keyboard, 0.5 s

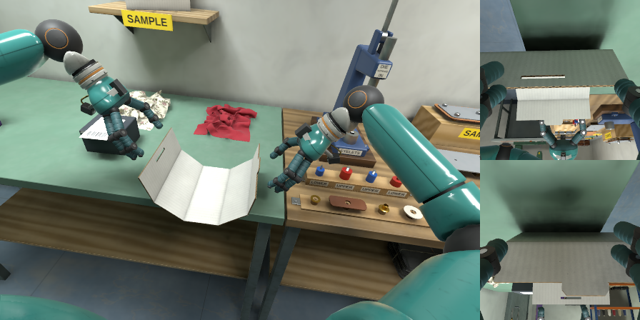R 116 374 452, -59 80 7, -7 3 -100, 96, tips 0 -57 145, 12 56 147, -12 56 147. L -197 320 478, 56 83 -5, 16 -5 99, 100, tips 0 59 145, 12 -57 147, -12 -58 146. Base. Camera 458, 4 61 79, 100 -7 0

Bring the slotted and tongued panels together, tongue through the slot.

R> a9 r2 w5 i1 q2 l1 L> d6 f22 i1 e1 l1
